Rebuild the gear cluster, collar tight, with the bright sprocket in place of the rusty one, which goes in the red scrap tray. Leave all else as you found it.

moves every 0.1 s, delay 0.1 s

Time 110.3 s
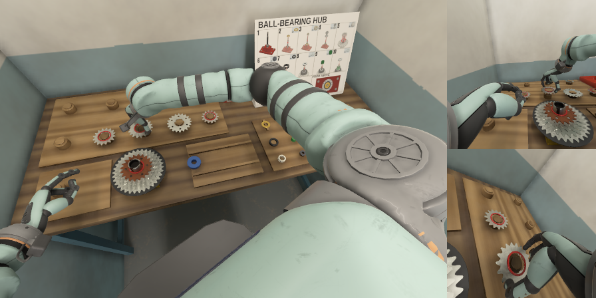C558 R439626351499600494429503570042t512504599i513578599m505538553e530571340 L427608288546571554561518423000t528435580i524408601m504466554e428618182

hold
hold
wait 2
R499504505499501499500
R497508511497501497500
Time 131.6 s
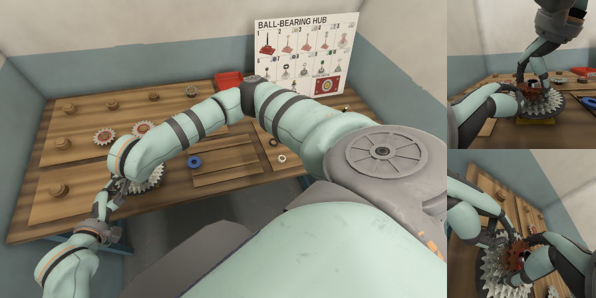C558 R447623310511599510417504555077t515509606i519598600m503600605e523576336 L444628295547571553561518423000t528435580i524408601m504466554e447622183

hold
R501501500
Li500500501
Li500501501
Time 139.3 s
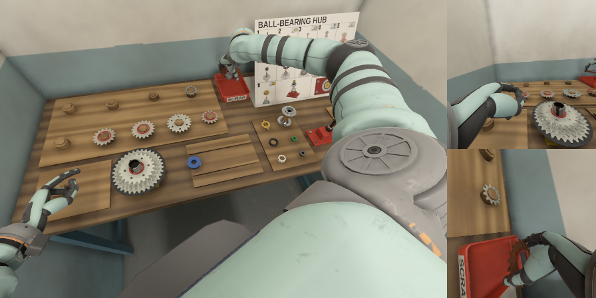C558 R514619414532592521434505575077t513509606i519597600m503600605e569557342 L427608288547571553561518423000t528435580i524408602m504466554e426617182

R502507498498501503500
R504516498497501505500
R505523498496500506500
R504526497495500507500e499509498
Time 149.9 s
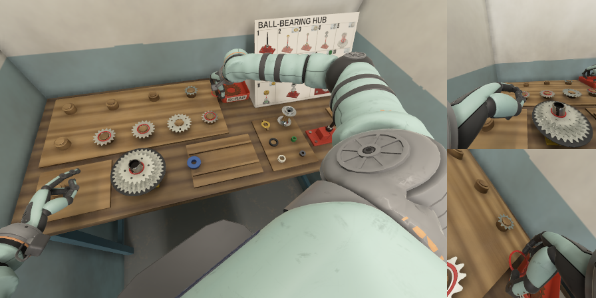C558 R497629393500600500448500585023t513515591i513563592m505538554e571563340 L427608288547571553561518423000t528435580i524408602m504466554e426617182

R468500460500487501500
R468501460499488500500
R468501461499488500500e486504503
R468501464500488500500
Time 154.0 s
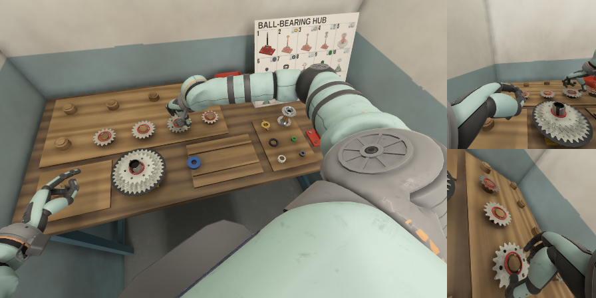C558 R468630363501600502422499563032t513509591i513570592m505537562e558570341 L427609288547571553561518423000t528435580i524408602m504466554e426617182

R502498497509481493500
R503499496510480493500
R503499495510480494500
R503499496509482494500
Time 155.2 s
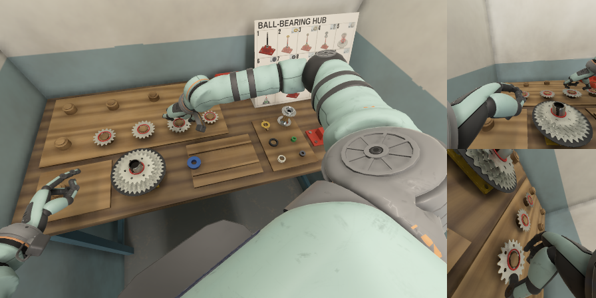C558 R471629362509594533401506511032t513509591i513570592m505537562e559564343 L427609288547571553561518423000t528435580i524408602m504466554e426617182

Rt500500501i500500501m500500501
Rt501497506i500505507m500501510
Rt502491511i502512512m499508527
Rt499484511i504515511m498532539
Rt500484507i504511506m498550533
Rt501490502i504505502m499539518
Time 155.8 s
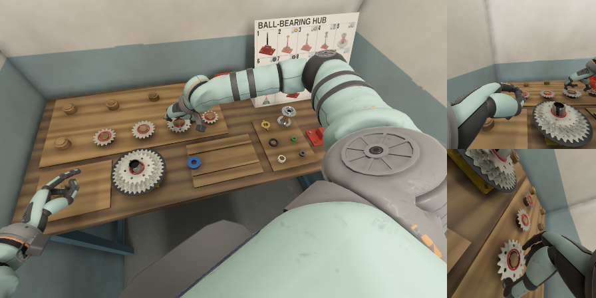C558 R471629362510594533401506511049t514501601i514582603m504543588e559564343 L427609288547571553561518423000t528435580i524408602m504466554e426617182

Rt500495500i502503500m500524503
Rm500512499
hold
Rt501507501i501506498
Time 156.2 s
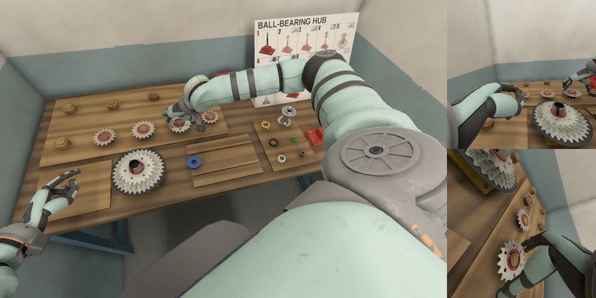C558 R471629362510594533401506511081t513490603i517588604m503585605e559564343 L427609288547571553561518423000t528435580i524408602m504466554e426617182

Rt502513502i502512495m500514497
Rt502513501i502511495m500514497
Ri501510494m500513496
Ri501507496m500509497
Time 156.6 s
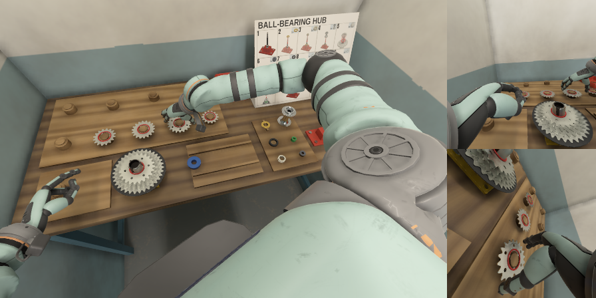C558 R471629362510594533401506511081t515500605i519598601m503599603e559564343 L427609288547571553561518423000t528435580i524408602m504466554e426617182

hold
hold
hold
hold
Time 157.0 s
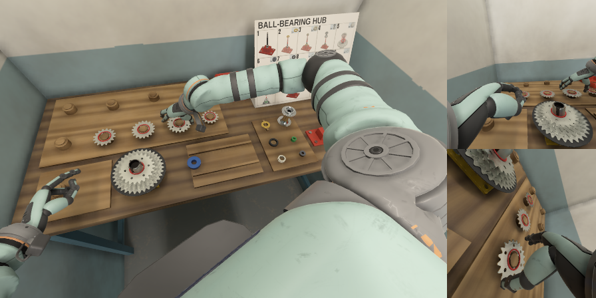C558 R471629362510594533401506511081t515504605i520604597m503607601e559564343 L427609288547571553561518423000t528435580i524408602m504466554e426617182

hold
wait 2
R501507499t500497499i500501499
R501513500
R501513500499500500500
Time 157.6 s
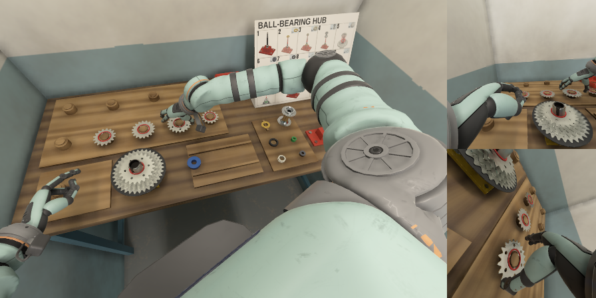C558 R471631362510594533401506511081t515503604i520604597m503607601e559565343 L427609288547571553561518423000t528435580i524408602m504466554e426617182

R501510499t499498500i500502499
R501506499i500502499
Rt500498500
Rt500497500i500502499
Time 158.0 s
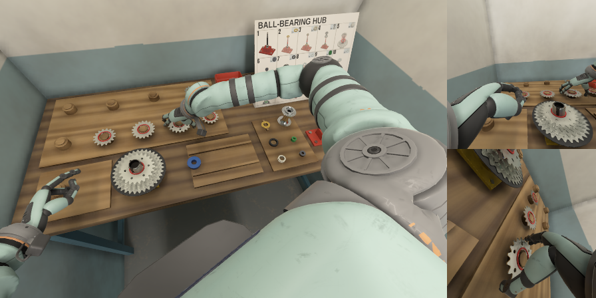C558 R471635362510594532401506511081t515500604i520604597m503607601e559567342 L427609288547571553561518423000t528435580i524408602m504466554e426617182

hold
Rt499497499i499496502m500495502
Rt500501500
Rt502507502
Rt503506502i500502499m500495502
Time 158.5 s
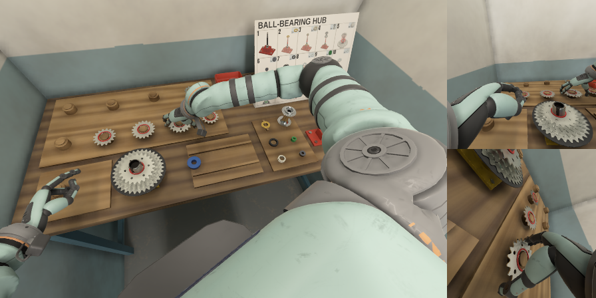C558 R471635362510594532401506511081t515497603i519599599m503603602e559567342 L427609288547571553561518423000t528435580i524408602m504466554e426617182

Rt503506502i499496502m500495502
Rt501507501
Rt499507501m500495501
Rt498507501m500495502
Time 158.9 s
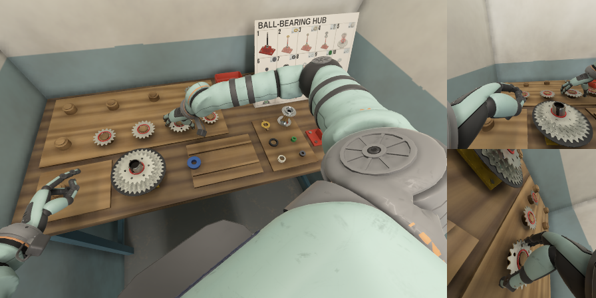C558 R471635362510594532401506511080t517506606i518598600m503599604e559567342 L427609288547571553561518423000t528435580i524408602m504466554e426617182

Rt498507500
Rt497507500m500495501
Rt497507500
Rt498507500
Rt498507500m500496501
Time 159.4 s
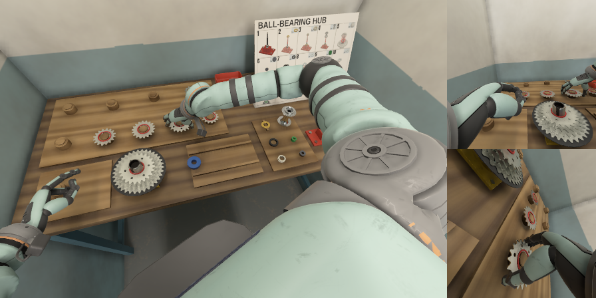C558 R471635362510594532401506511077t515508606i518597601m503598604e559567342 L427609288547571553561518423000t528435580i524408602m504466554e426617182

hold
R500499500t498508500e498495502
R500497500e499495502
R501495499
R501494499
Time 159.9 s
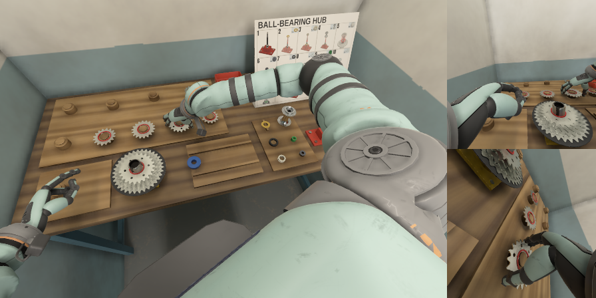C558 R471634362510594532401506511077t515508606i518597600m503598604e559565343 L427608288547571553561518423000t528435580i524408602m504466554e426617182

R500493500499500501500
R500492499
R501495499500500500500
R501498499
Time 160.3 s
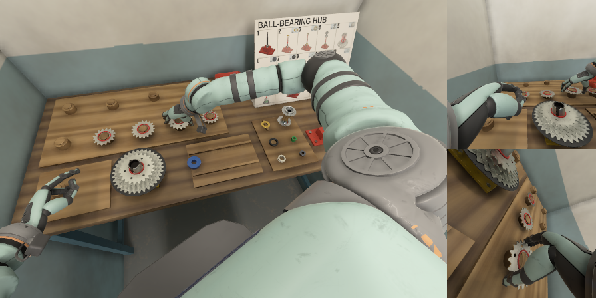C558 R471631361509595531401506511077t514508606i518597600m503598604e559564343 L427608288547571553561518423000t528435580i524408602m504466554e426617182

hold
R500500499
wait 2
R496496492500504500500
R492492484500508500500
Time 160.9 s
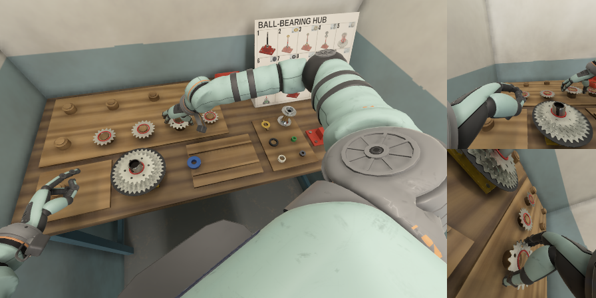C558 R471630361510594531401506512077t514508606i518597600m503598604e559563343 L427608288547571553561518423000t528435580i524408602m504466554e426617182

R487487475500512500500
R484484469499515500500
R482483466499517500500
R481482464499518500500
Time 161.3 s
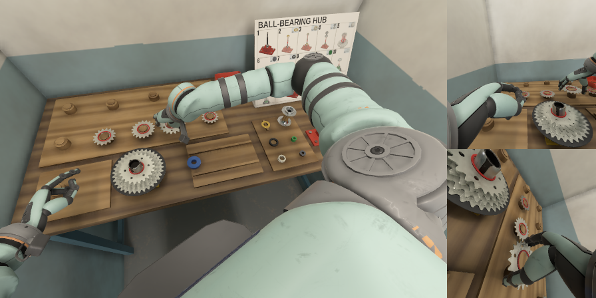C558 R465625350516595528405506531077t514508606i518597600m503598604e553566343 L427608288547571553561518423000t528435580i524408602m504466554e426617182

R481481463500518500500
R481482463500517500500
R481485462499515500500e456498494
R481488460499512500500
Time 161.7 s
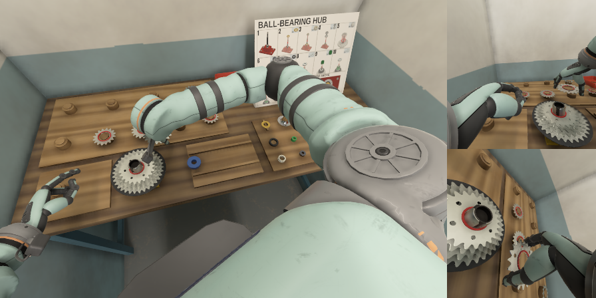C558 R457617333522595522416507555077t514508606i518597600m503598604e537568342 L427608288547571553561518423000t528435580i524408602m504466554e426617182

R481493459500507500500
R482498459
R484500463
R487502471 L501500499
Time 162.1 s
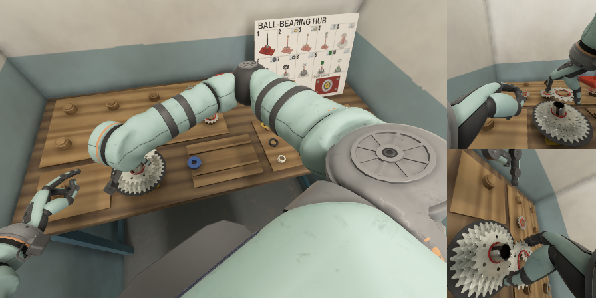C557 R448615314524595520422507562077t514508606i518597600m503598604e515568336 L427609289547571553561518423000t528435580i524408602m504466554e427617182

R493506483
R498509493
R501507497 L501500500500500501500
hold
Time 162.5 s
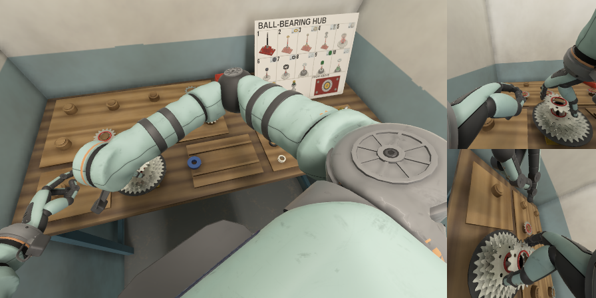C557 R445617309524595520422507562077t514508606i518597600m503598604e511570334 L427609288547571553561518423000t528435580i524408602m504466554e427617182

R501500500
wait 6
R501500500
hold
hold
R500501501497500496500
